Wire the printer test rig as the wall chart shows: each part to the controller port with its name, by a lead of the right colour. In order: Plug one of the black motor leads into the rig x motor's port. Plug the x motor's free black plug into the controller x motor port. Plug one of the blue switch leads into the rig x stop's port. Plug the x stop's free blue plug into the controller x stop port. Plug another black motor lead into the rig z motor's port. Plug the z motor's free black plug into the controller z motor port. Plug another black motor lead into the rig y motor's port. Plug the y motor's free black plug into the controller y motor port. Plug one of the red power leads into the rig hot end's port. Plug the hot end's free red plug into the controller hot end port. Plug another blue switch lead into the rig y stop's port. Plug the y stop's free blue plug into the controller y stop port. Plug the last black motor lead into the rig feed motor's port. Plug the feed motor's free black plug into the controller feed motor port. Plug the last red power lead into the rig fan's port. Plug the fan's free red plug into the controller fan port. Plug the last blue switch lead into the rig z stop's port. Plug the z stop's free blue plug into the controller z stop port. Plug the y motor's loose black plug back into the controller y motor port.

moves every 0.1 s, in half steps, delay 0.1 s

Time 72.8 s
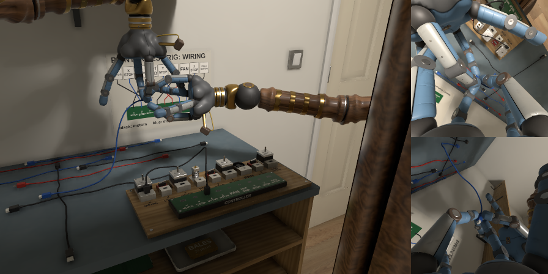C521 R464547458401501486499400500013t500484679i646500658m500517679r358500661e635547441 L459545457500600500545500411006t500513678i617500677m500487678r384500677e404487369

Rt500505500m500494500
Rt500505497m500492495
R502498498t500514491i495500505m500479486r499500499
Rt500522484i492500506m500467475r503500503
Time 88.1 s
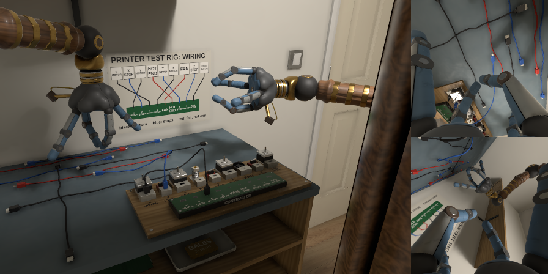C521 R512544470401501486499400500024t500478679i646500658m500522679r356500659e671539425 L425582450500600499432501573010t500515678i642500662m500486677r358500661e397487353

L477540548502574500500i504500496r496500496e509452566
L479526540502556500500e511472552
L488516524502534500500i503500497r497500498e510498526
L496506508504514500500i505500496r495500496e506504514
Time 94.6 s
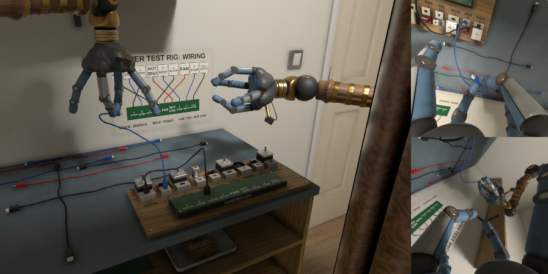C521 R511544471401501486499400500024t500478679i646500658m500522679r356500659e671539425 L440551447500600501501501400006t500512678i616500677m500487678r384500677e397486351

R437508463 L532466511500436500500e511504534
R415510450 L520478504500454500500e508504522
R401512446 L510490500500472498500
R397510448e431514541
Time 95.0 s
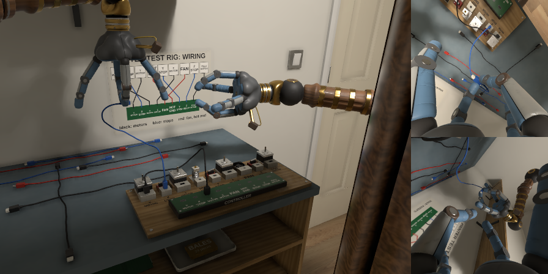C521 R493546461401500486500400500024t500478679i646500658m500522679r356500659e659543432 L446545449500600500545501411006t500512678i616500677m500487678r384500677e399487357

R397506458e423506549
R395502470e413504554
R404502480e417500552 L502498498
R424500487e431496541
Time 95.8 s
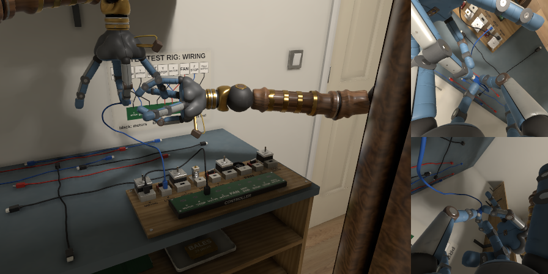C521 R456547452401500485500400500024t500478679i646500658m500522679r356500659e631544447 L446545449500600500545500411006t500512678i616500677m500487678r384500677e399487357

R476498498e472498509
R490498498e484500506
Re492500502
hold
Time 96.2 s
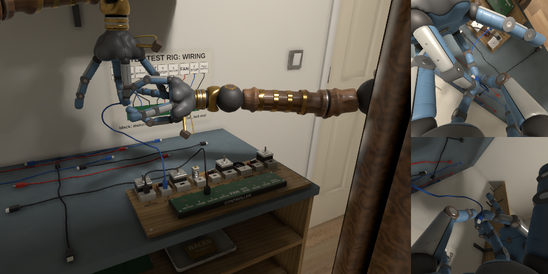C521 R450548451401500486500400500024t500478679i646500658m500522679r356500659e624543450 L446545449500600500545500411006t500512678i616500677m500487678r384500677e399487357

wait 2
Rt500503500m500496500r498500498
Rt500505500m500494500
Rt500505500
Rt500505500m500494499 Li499500500m498526483r501500500
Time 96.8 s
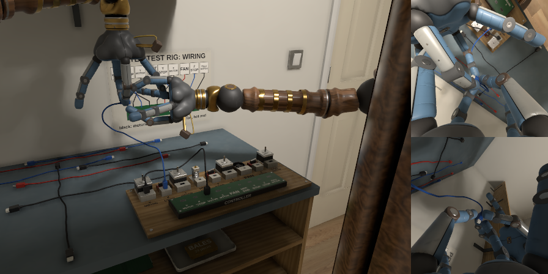C521 R450548451401501486499400500017t500482679i646500658m500518680r357500660e624543450 L446545449500600500545500411006t500512678i616500677m500487678r384500677e399487357

Rt500505500m500494499
Rt500505500m500494500
Rt500500499m500494500
Rt500502499m500497499
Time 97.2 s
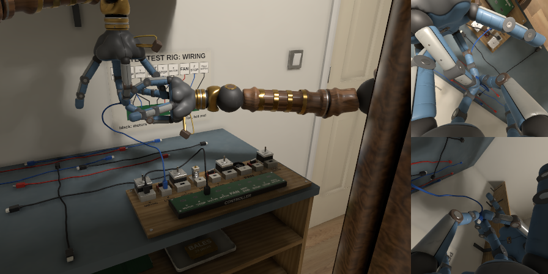C521 R450548451401501486499400500009t500486680i646500658m500515680r357500660e624543450 L446545449500600500545500411006t500512678i615500677m500487678r385500677e399487357

Rt500512493i496500503m500484489r499500499
Rt500521487i493500506m500472479r503500502
Rt500526483i492500506m500464472r507500505
Rt500524484i492500506r508500506
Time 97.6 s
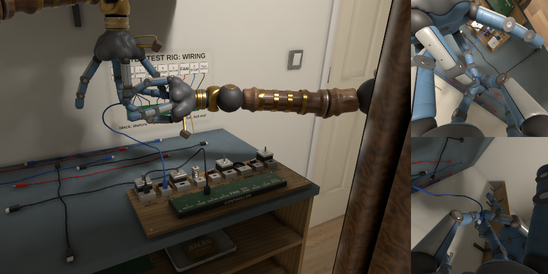C521 R450548451401500486500400500005t500488678i641500661m500513679r361500664e624543450 L446545449500600500545500411006t500512678i615500677m500486678r385500677e399487357

Ri492500506m499465473r505500504
Ri492500505r502500501
Ri492500505
Ri492500505
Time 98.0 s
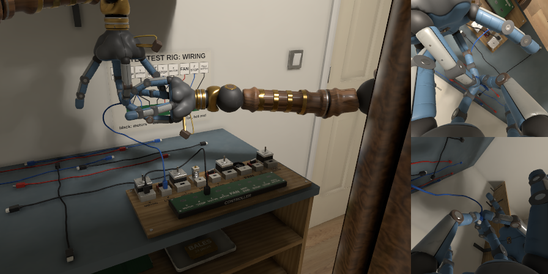C521 R450548451401500486500400500005t500488678i631500668m500513679r372500671e624543450 L446545449500600500545500411006t500512678i615500677m500486678r385500677e399487357

Ri492500505r498500498
Ri491500505
R504496500i491500504
hold
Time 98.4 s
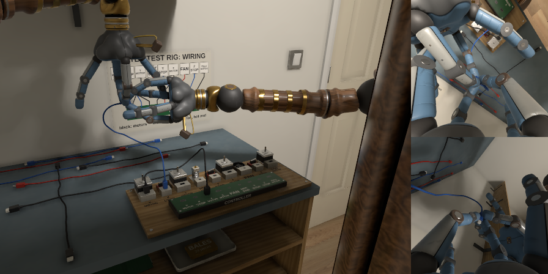C521 R450548451401500486500400500004t500488678i623500674m500513679r376500674e624543450 L446545449500600500545500411006t500512678i615500677m500486678r385500677e399487357

Ri495500502 L502498498500500502500
R504498498
Lt500485491m498525484
L502498498504500494500t500493496m499513493
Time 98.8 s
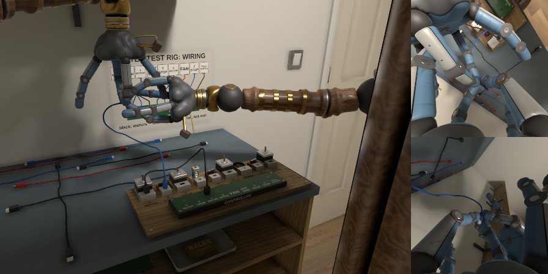C521 R450547451401501486499400500005t500488678i616500676m501513679r377500675e624543450 L446545449500600500545500411006t500512678i615500677m500486678r385500677e399487357

L500500498508498482500t500501500m499500500
L496502494517500466500m500499500
L492504494527500448500t500501500m500498500
L488504492533500437500t500502499m500498499e528610388
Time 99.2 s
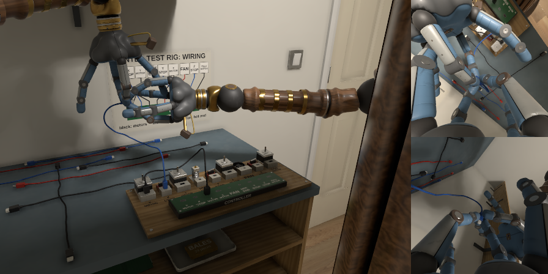C521 R450547452401501486499400500004t500488678i615500677m500513679r377500675e624543450 L446545449514599507545500411009t500514679i615500677m500485679r385500677e399494348

L488506492535500431500t500504499i502500499m500497499r498500499e546618399
L490508494537498429500t500504500m500497500e565622419
L494510496537498429500i511500495r489500495
L496512498535500429500t500502501i520500489r481500490
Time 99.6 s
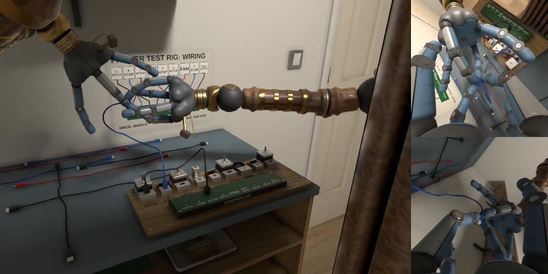C521 R450547451401501486499400500004t500488678i615500677m500513679r377500675e624543451 L445546448559575530545500411015t500517678i616500676m500482678r384500676e408519326

L498514498535500429500i520500488r483500490
L500514498535498431500i516500489r484500489e586584510
L500514498533498433500t500501500i511500491r487500491e576568523
L502512498527500444500i508500494e557548531
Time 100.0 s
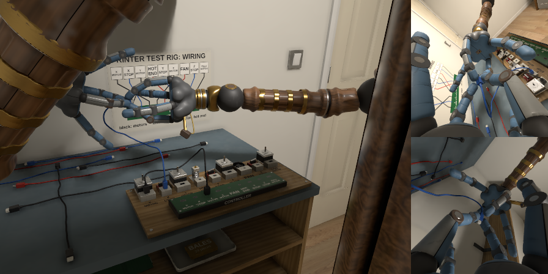C521 R450547451401501486499400500004t500488678i615500677m500513679r377500675e624543450 L444547449587517545546500411018t500519679i639500663m500481679r362500664e432544324

Rt500522485m499464472r494500496 L504508500521500462500i505500496r494500495
L504504500512500478500
hold
hold
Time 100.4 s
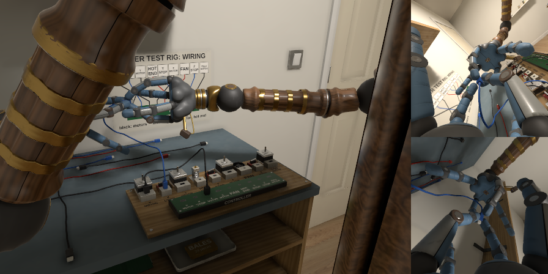C521 R450547451401501486499400500004t500488678i615500677m500512679r377500674e624543450 L444548449588489546546500411019t500519678i646500658m500481679r355500658e437549328

hold
hold
L504498500
L506498500
hold
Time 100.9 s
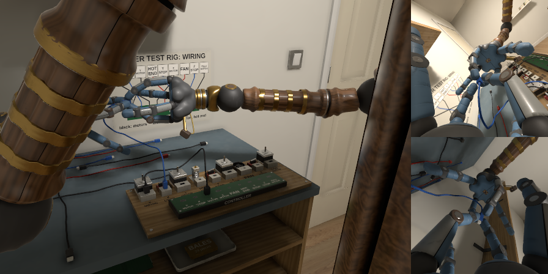C521 R450547451401501486499400500004t500488678i615500677m500512679r376500674e624543450 L444548449588489545546500411019t500520678i646500658m500481679r354500658e438549328

hold
hold
Lt500496500m500505500
hold
Lt500496500
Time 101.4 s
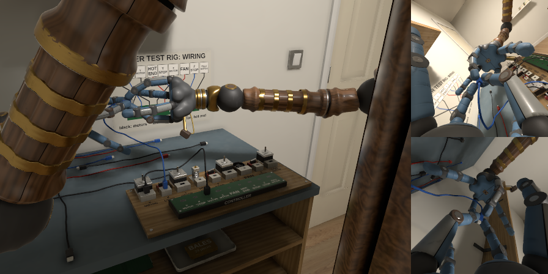C521 R450547451401501486499400500004t500488678i615500677m500512679r376500674e624543450 L444548449588489545546500411013t500517679i646500658m500484679r354500658e438549328

Lt500496500m500505500
Lt500496500m500505500
Lt500500499m500502499
Lt500487492i498500502m500520487r504500503
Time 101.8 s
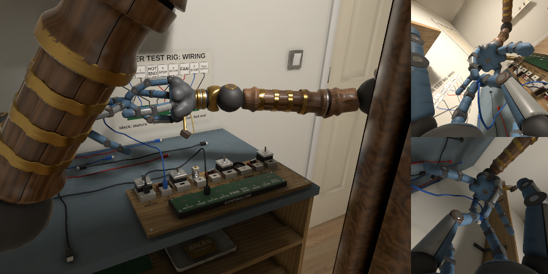C521 R450547451401501486499400500004t500488678i615500677m500512679r376500674e624543450 L444548449588489546546500411009t500515679i646500658m500486680r354500658e438549328

Lt500475482i495500505m500536471r508500506
Lt500468476i491500508m500544461r508500506
Li491500507r508500506
Li492500506r508500506
Li492500506r508500505
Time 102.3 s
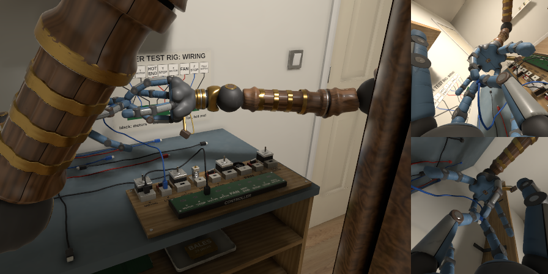C521 R450547451401501486499400500004t500488678i615500677m500512679r376500674e624543450 L444548449588489546546500411005t500512677i638500665m500488678r363500664e438549328

Li492500505r508500505
Lt500470478i493500505r508500505
Rt500521486m499465473 Li496500502r507500504
Rt500510494m499482489r497500499 Li496500502r507500504
